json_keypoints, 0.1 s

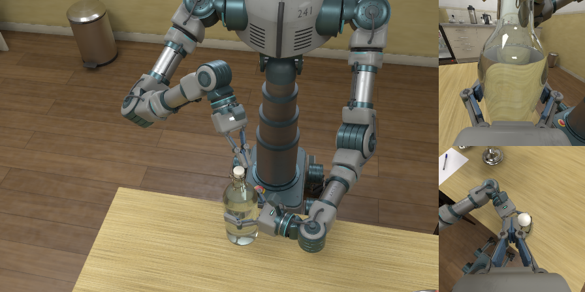R 482 -42 1046, 56 42 -71, 60 -80 0, 0. L 501 -69 891, -35 -94 -6, -94 35 0, 87. Camera 1165 79 1896, -64 -17 -75, -19 98 -6
{"right": {"points": [414.6, -92.4, 1131.2, 476.3, -34.3, 1045.7, 488.2, -50.3, 1045.7]}, "left": {"points": [542.7, 43.4, 898.1, 451.1, -50.5, 890.7, 551.4, -87.5, 890.5]}}

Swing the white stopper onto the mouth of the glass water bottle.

{"right": {"points": [411.6, -97.5, 1136.6, 473.6, -39.7, 1051.1, 485.5, -55.7, 1051.2]}, "left": {"points": [543.3, 44.3, 897.3, 456.4, -51.4, 889.9, 547.4, -84.9, 889.7]}}
